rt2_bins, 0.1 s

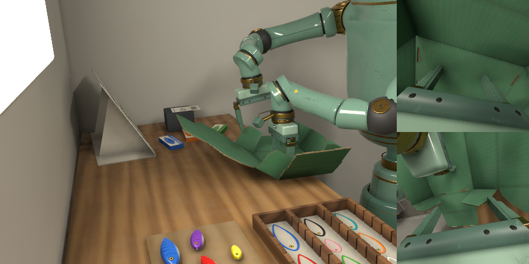R 455 -108 101, -14 1 -99, 99 -8 -14, 109. L 438 28 15, 0 0 -100, -3 -100 0, 89. Base. Camera 945 1111 466, -22 -93 -28, -97 25 -7

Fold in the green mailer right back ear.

0 122 128 128 128 128 128 3 128 128 128 128 128 128 46 128 128 128
